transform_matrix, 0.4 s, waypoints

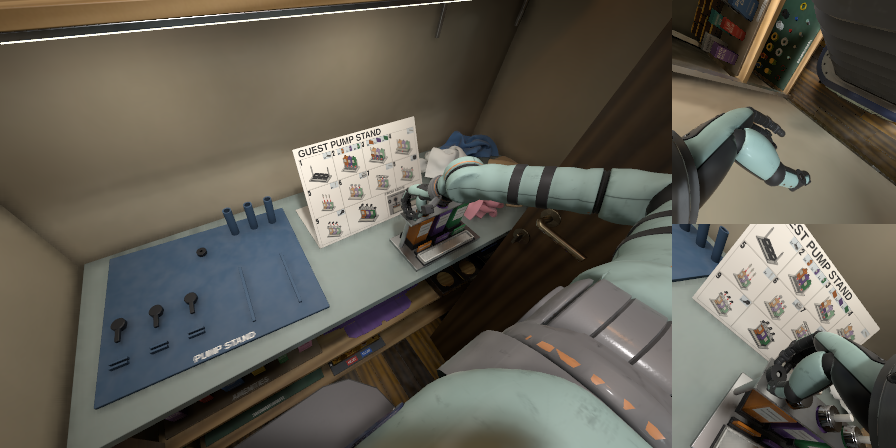R 395 -483 978, 0 1 -100, 99 -12 -1, 19, tips 12 24 104, 20 55 105, 4 56 105. L 24 325 611, -48 23 -85, -86 5 50, 39, tips 13 -4 104, 12 -75 105, 6 -36 62. Base. Head -31 46. Camera 76 -44 1483, 57 -36 -74, -52 -85 2
right matrix: 0.125 0.992 -0.004 0.395 0.992 -0.125 0.010 -0.483 0.009 -0.005 -1.000 0.978; gripper: 0.019; thumb: 0.012 0.024 0.104; index: 0.020 0.055 0.105; middle: 0.004 0.056 0.105
left matrix: -0.156 -0.864 -0.479 0.024 -0.971 0.046 0.233 0.325 -0.179 0.502 -0.846 0.611; gripper: 0.039; thumb: 0.013 -0.004 0.104; index: 0.012 -0.075 0.105; middle: 0.006 -0.036 0.062
base: 0.000 0.000 0.000
head: -0.548 0.803

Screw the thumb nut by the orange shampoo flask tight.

right matrix: 0.779 0.627 0.004 0.395 0.627 -0.779 0.001 -0.483 0.003 0.002 -1.000 0.978; gripper: 0.005; thumb: 0.014 0.037 0.100; index: 0.019 0.049 0.103; middle: 0.005 0.047 0.102
left matrix: -0.156 -0.865 -0.478 0.024 -0.972 0.047 0.232 0.325 -0.178 0.500 -0.847 0.612
